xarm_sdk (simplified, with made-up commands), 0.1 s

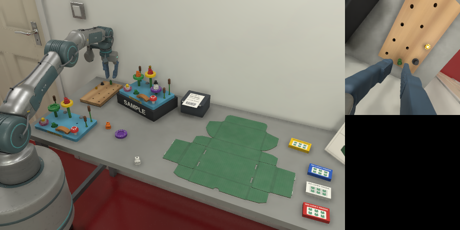R 793 162 75, 4 6 -100, -29 96 5, 25. Base. Camera -438 -874 901, 73 37 -57, 45 -89 -1
arm.set_servo_cartesian([793.4, 162.4, 75.4, 177.3, 3.1, -163.5])
arm.set_gripper_position(232)
base.move(0.0, 0.0, 0.0)

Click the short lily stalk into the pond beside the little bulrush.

arm.set_servo_cartesian([794.1, 164.3, 46.2, 177.3, 3.2, -163.6])
base.move(-0.1, 0.2, 0.0)
